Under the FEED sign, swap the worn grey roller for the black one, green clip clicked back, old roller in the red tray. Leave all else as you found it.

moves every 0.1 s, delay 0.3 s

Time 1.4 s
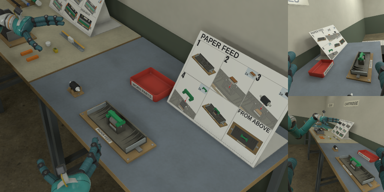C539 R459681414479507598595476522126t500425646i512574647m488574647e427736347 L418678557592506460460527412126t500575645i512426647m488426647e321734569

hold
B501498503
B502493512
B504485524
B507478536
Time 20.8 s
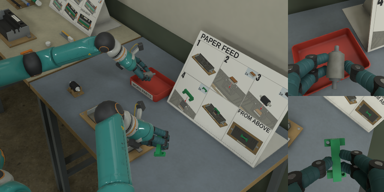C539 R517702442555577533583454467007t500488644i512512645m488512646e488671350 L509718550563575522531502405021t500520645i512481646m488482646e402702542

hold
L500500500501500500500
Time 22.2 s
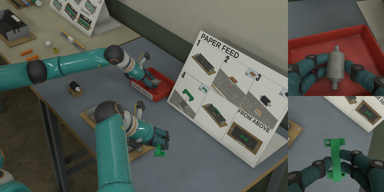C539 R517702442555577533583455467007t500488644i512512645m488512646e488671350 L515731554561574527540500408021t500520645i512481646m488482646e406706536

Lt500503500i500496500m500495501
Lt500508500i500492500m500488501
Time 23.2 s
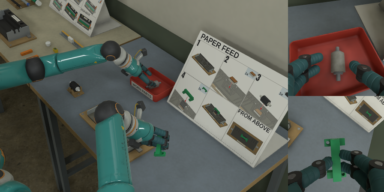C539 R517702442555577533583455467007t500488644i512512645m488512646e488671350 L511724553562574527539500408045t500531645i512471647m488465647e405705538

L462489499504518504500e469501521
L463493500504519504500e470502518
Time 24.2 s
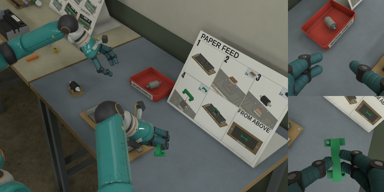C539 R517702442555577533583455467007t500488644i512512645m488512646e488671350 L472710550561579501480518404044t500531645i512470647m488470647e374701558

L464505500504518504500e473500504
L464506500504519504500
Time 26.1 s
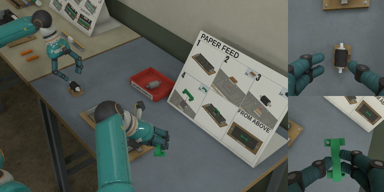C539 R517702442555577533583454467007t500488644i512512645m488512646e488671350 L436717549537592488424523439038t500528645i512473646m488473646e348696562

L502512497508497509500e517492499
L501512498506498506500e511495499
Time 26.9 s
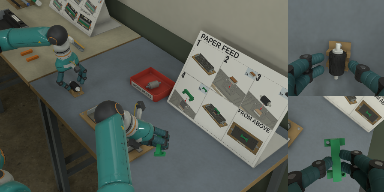C539 R517702442555577533583455467007t500488644i512512645m488512646e488671350 L438728547513599511423517438038t500528645i512473646m488473646e361691562

Lt500495500i500504500m500504500
Lt500499500i500504500m500505500
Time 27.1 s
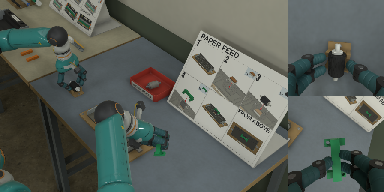C539 R517702442555577533583455467007t500488644i512512645m488512646e488671350 L438729547513599511423517438031t500524645i512476646m488476646e361692562

Rt500525487i500475486 L499498500t500495498i500502499m500503499
L499491500501501498500t500487495i500508497m500508497
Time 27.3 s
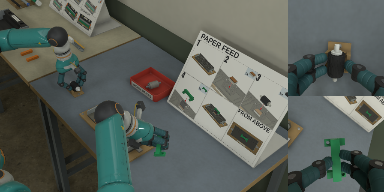C539 R517702442555577533583455467007t500488644i512512645m488512646e488671350 L438729547513599511423517438026t500522646i512478646m488478646e361692562

L500482499502501495500t500479491i500513495m500514495
L502471497502501492500t500479491i500515495m500516494
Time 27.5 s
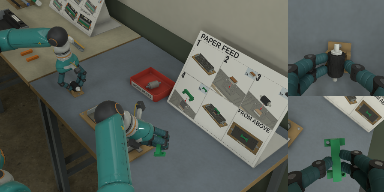C539 R517702442555577533583455467007t500488644i512512645m488512646e488671350 L438729547513599511423517438025t500521646i512479646m488479647e361692562

L505464493503502489500i500516495
L512467483504503486500
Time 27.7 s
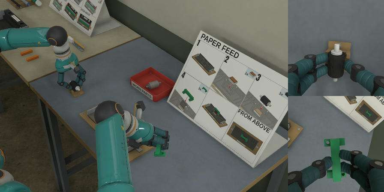C539 R517702442555577533583455467007t500487644i512512645m488512646e488671350 L437729547514598511423517438024t500521646i512479646m488480647e360691562

L521473472505502484500m500516494
L528481463505502484500
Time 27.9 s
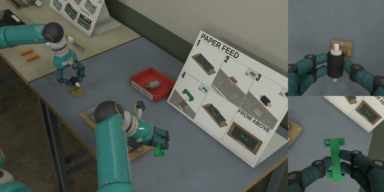C539 R517702442555577533583455467007t500487644i512512645m488512646e488671350 L438722547520597513424524440022t500519645i512480646m488480646e359689562

L531486459505503485500
L533490458504502488500
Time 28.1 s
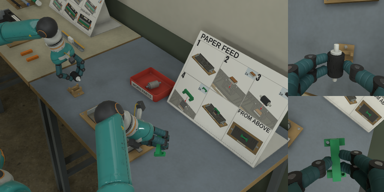C539 R517702442555577533583454467007t500487644i512512645m488512646e488671350 L440714544530594515426533442022t500519645i512480646m488480646e359687563

L534492457502501492500
L534495457500500498500e551494481
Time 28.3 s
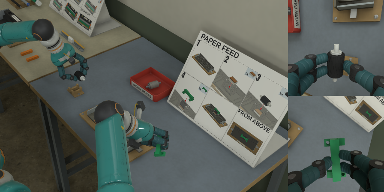C539 R517702442555577533583454467007t500487644i512511645m488512646e488671350 L446710536542589518429544445022t500519645i512480646m488480646e364687562

L534498457499500504500e552483476
L535501458497499510500e550474472
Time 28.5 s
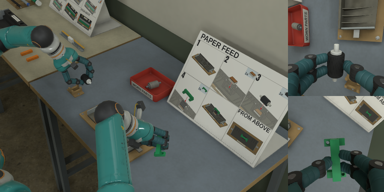C539 R517702442555577533583455467007t500487644i512511645m488512646e488671350 L451708529548585520432551447022t500519645i512480646m488480646e372688560

L535504458495498514500e550469465
L534507461495497516500e546474461
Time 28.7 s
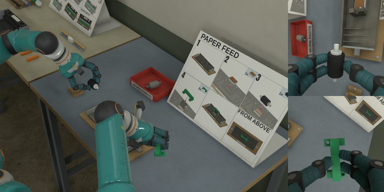C539 R517702442555577533583454467007t500487644i512511645m488512646e488671350 L461706518552583520434554447022t500519645i512480646m488480646e384687556

L530510465495497516500e540481460
L521517476495498514500e528490469
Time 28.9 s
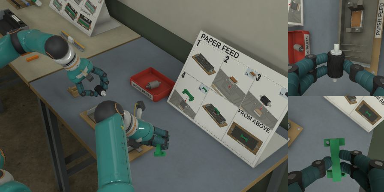C539 R517702442555577533583454467007t500487644i512511645m488512646e488671350 L466706511548586519432550447022t500519645i512480646m488480646e395682550

L511524488496498511500e517504481
L504523497497498507500
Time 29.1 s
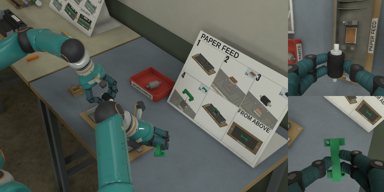C539 R517702442555577533583454467007t500487644i512511645m488512646e488671350 L474708502537591517428540444022t500519645i512480646m488480646e405676541

L501520499498499506500
L500511500
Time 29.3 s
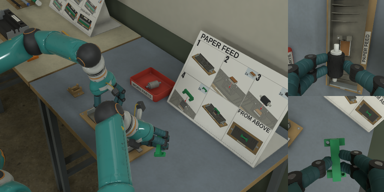C539 R517702442555577533583455467007t500487644i512511645m488512646e488671350 L479710494525596514425528441022t500519645i512480646m488480646e412673534

L500504500
hold
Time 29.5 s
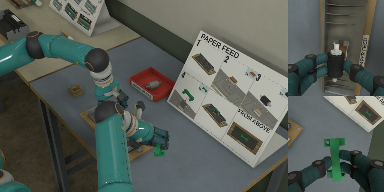C539 R517702442555577533583454467007t500487644i512511645m488512646e488671350 L481717493516598512424520439022t500519645i512480646m488480646e414675531

hold
L500504500
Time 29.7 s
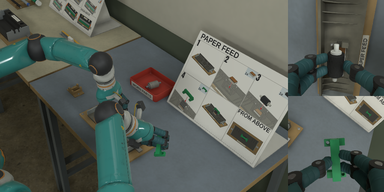C539 R517702442555577533583455467007t500487644i512511645m488512646e488671350 L481720493513599511423517438022t500519645i512480646m488480646e415677531

L500508499
L500509499
L500508500
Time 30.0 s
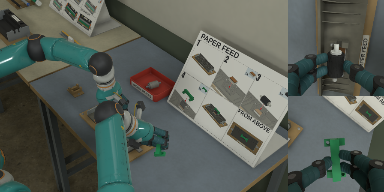C539 R517702442555577533583455467007t500487644i512511645m488512646e488671350 L481720493514598511423517438022t500519645i512480646m488480646e415677531

L500508500
L499508500
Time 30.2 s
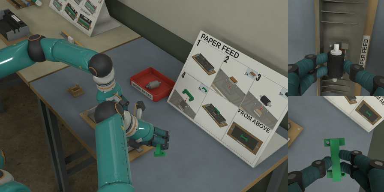C539 R517702442555577533583455467007t500487644i512511645m488512646e488671350 L481721493514598511423517438022t500519645i512480646m488480646e415678531

L500505500
L500502500
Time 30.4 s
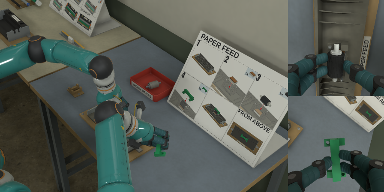C539 R517702442555577533583455467007t500487644i512511645m488512646e488671350 L481723492514598511423518438022t500519645i512480646m488480646e415679531

hold
hold
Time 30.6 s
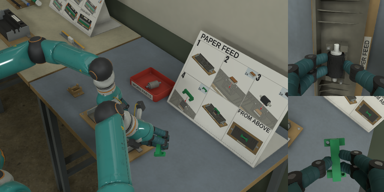C539 R517702442555577533583455467007t500487644i512511645m488512646e488671350 L481725492514598511423518438022t500519645i512480646m488480646e415680531

Lt500485495i500512496m500513496
Lt500495499i500504499m500504499
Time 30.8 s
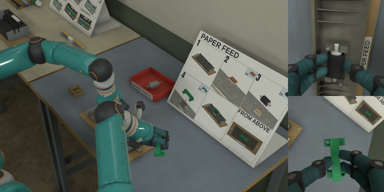C539 R517702442555577533583455467007t500487644i512511645m488512646e488671350 L481725492514598511423518438022t500519645i512480646m488480646e415680531

Lt500501500i500499500m500499500
Lt500502500i500498500m500498500
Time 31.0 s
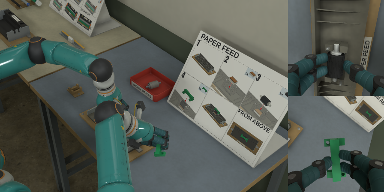C539 R517702442555577533583455467007t500487644i512511645m488512646e488671350 L481725492514598511423518438022t500519645i512480646m488480646e415680531

Lt500503500i500497500m500497500
Lt500503500i500497500m500497500
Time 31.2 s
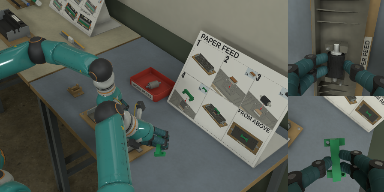C539 R517702442555577533583455467007t500487644i512511645m488512646e488671350 L481725492514598511423518438023t500520645i512480646m488480646e415680531

Li500497500
Lt500503500
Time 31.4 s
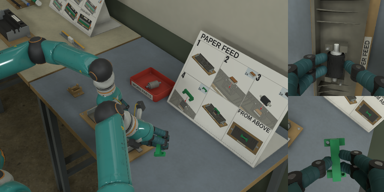C539 R517702442555577533583455467007t500487644i512511645m488512646e488671350 L481725492514598511423518438026t500521645i512478646m488478646e415680531

Lm500499500
Lt500502500
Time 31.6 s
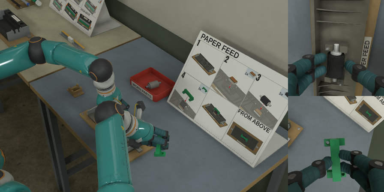C539 R517702442555577533583455467007t500487644i512511645m488512646e488671350 L481725492514598511423518438029t500523645i512477646m488477646e415680531

R500500501 L500499500t500504500i500497500m500496500
R497500505499498501500t500526485i500476487m500477488 L499492499500501499500t500508500i500492500m500492500
R493501511497495502500 L498482498500501498500
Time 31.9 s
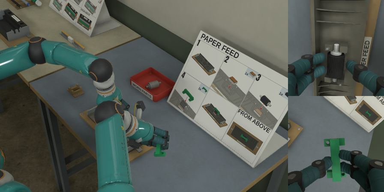C539 R517702442555577533583455467007t500487644i512511645m488512646e488671350 L481725492514598511423518438033t500525645i512475646m488475647e415680531

R488501518496491503500 L495472499500502497500t500505500
R485501523494489505500 L490466502500503496500t500503500i500497500m500497500
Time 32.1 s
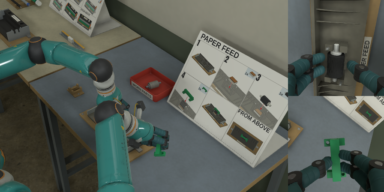C539 R517702443555577533583455467007t500487644i512511645m488512646e488671350 L481725492514598511423518439037t500528645i512473646m488473647e415680531

R482501528493487506500e512503532 L482467513500505492500t500506500i500494500m500494500
R480502531493485506500e511502535 L474475525500507490500i500495500
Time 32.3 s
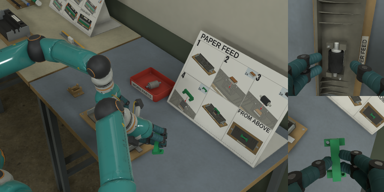C539 R515702446552579533585455473007t500487644i512512645m488512646e489672352 L480720492516598511423519439047t500533645i512468646m488468647e414678532

R478502533493485506500e510502537 L468483534500508488500e475496523
R478502533492485506500e508502539 L466489538500509488500e445505542
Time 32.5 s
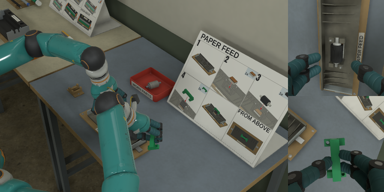C539 R512702451546582534589458482007t500487644i512512645m488512646e492673357 L478712493520597510422522442050t500534645i512467646m488467647e412674533

R479502532492484506500 L465492541500509487500e435505541
R479501532493485506500 L465490541500509487500
